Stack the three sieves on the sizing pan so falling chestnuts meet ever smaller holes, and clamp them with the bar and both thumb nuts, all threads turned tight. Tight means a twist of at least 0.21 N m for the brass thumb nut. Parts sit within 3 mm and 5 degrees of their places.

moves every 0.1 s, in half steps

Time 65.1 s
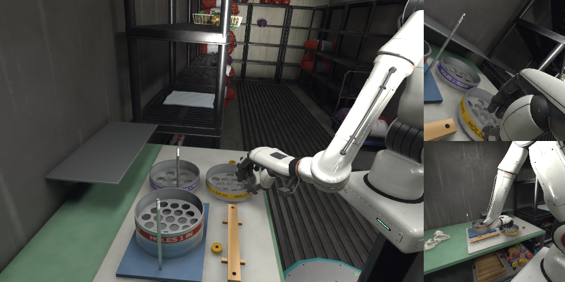C525 R539622421472589537447454571027t521542677i530591678m505591678r483592672l461595655e623491401

R502544501499500502500
R502540501
R502534501
R502520501
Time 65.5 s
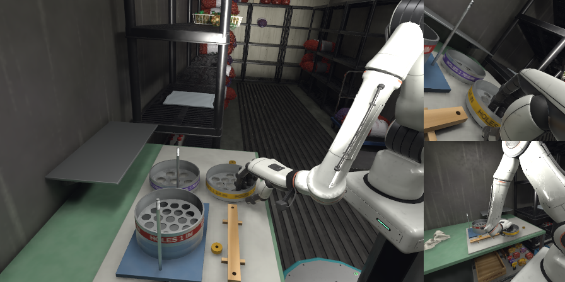C525 R538631421472589536447454571027t521542677i530591678m505591678r483592672l461595655e615496396

hold
hold
Rt500503500i500497500m500497500r500498500l500497500
Rt500506500i500495500m500495500r500496500l500494500
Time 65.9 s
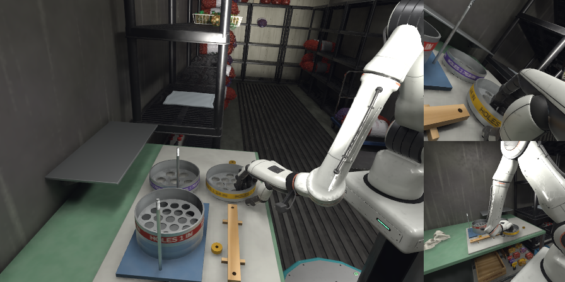C525 R538632421472589536447454571026t521543677i530591678m505591678r483591672l461594655e614496396

Ri500495500m500495500r500496500
Rt500505500i500495500m500495500r500496500l500500499
Rt500505500i500495500m500495500r500496500l500501500
Rt500505500i500495500m500495500r500496500
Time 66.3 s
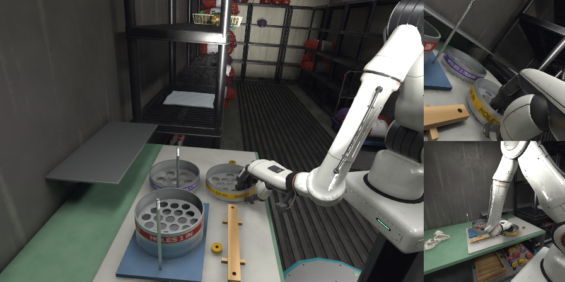C525 R539632421472589536447454571012t522550677i530584678m505584678r483586672l461591655e614496396

Rt500505500i500495500m500495500r500496500
Rt500505500i500495500m500495500r500496500
Rt499500500i500499500m500495500r499500500
Rm500495500r500501500
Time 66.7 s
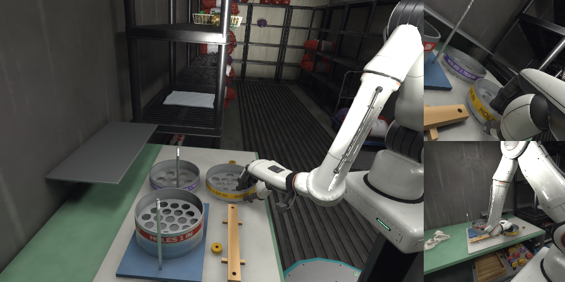C525 R539632421472589536447454571005t521553677i530581679m505577678r482583673l461592655e614496396

Rt500507498i499495498m500499499r500499500l500499500
Rt501517495i499490497m500498498r501498499l500498500
Rt503525491i499486495m501496497r500497499
Rt503526490i499485495m501494497r500496499l500497499
R502496501r500497499
R502478501r501496499
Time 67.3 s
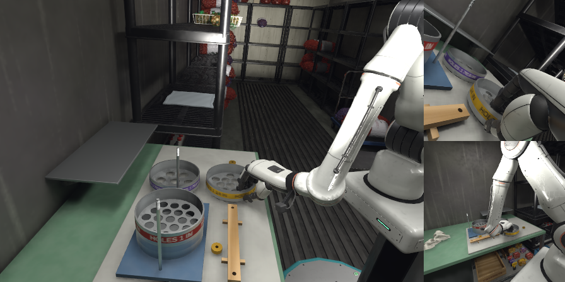C525 R539632421472589536446455571001t522556676i530579679m506576677r482582673l461590655e615496396

R502460501i499485494
R502450501i499484494r500497499l500499500
R502452501
R502468501
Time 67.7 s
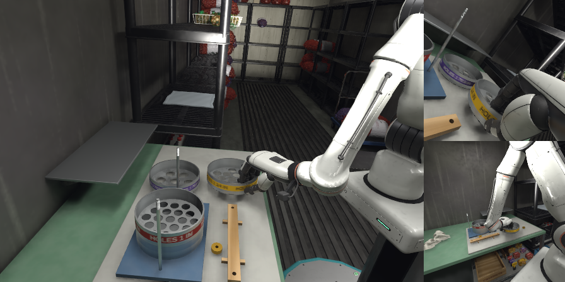C525 R539623421472589535447455572001t522556676i529580678m506576677r482581673l461589655e622491401

hold
hold
hold
R501468493504498501500
